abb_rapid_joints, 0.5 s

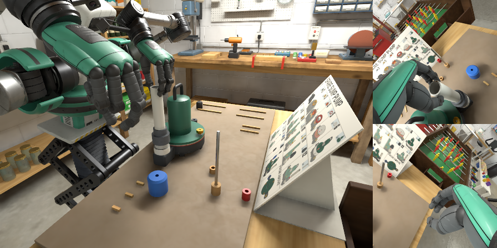R joints 100 68 -52 97 80 -92 20, 540 -354 1125, 0 0 -100, 100 8 0, 16, tips 15 32 124, 24 63 125, 6 62 125, -10 40 66, -22 39 59. L joints 128 20 -85 109 82 -84 77, 433 -82 1082, 1 -3 -100, -96 27 -2, 25, tips 15 -26 124, 24 -67 125, 6 -65 125, -10 -43 56, -22 -42 51. Torso joints 191. Base. Camera 757 -577 1254, -38 81 -43, 91 42 -3
T_ROB_R: MoveAbsJ [100.5,68.0,-52.3,96.8,79.5,-92.5,20.5], vmax, fine, tool0;
T_ROB_R: g_MoveTo 15.7;
T_ROB_R: Set_thumb [14.9,31.7,124.4];
T_ROB_R: Set_index [23.6,62.8,125.2];
T_ROB_R: Set_middle [6.0,62.0,125.2];
T_ROB_R: Set_ring [-9.8,40.2,65.6];
T_ROB_R: Set_little [-21.6,39.4,59.4];
T_ROB_L: MoveAbsJ [127.9,20.1,-85.1,109.3,82.2,-83.5,76.8], vmax, fine, tool0;
T_ROB_L: g_MoveTo 24.9;
T_ROB_L: Set_thumb [15.0,-25.9,124.4];
T_ROB_L: Set_index [23.5,-66.9,125.4];
T_ROB_L: Set_middle [5.9,-64.7,124.9];
T_ROB_L: Set_ring [-10.2,-43.4,55.7];
T_ROB_L: Set_little [-21.7,-41.7,50.7];
Set_torso [191.1];
Set_base [0.0,0.0,0.0];

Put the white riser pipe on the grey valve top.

T_ROB_R: g_MoveTo 15.9;
T_ROB_R: Set_thumb [14.8,31.8,124.4];
T_ROB_R: Set_index [23.4,62.9,125.5];
T_ROB_R: Set_middle [6.1,62.0,125.3];
T_ROB_R: Set_ring [-9.8,40.3,65.7];
T_ROB_R: Set_little [-21.1,39.6,58.5];
T_ROB_L: MoveAbsJ [128.1,20.0,-85.1,109.0,82.5,-83.9,76.4], vmax, fine, tool0;
T_ROB_L: g_MoveTo 9.9;
T_ROB_L: Set_thumb [17.1,-47.9,117.4];
T_ROB_L: Set_index [22.1,-55.2,122.5];
T_ROB_L: Set_middle [5.7,-55.6,121.6];
T_ROB_L: Set_ring [-10.2,-43.1,55.6];
T_ROB_L: Set_little [-21.1,-41.1,51.1];
